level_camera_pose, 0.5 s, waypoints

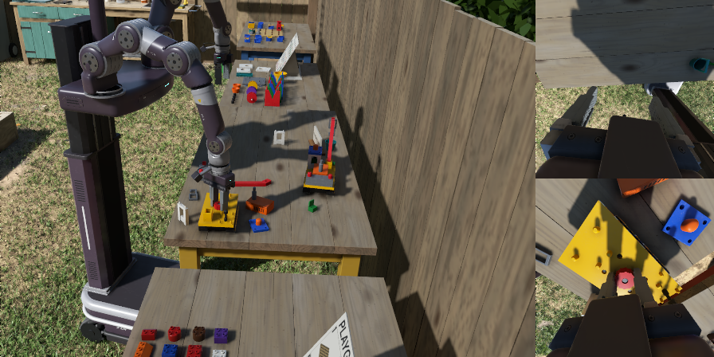R -130 811 1365, -1 100 1, 80 1 -60, 32. L -184 607 2145, 0 100 0, -26 0 -96, 94. Base. Camera 1677, 2 46 89, 100 -4 0
R468703591499600501580501440032 L454652786500600500474500404094 B500500500

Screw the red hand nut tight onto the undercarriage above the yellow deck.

R468705591500600501521501402000
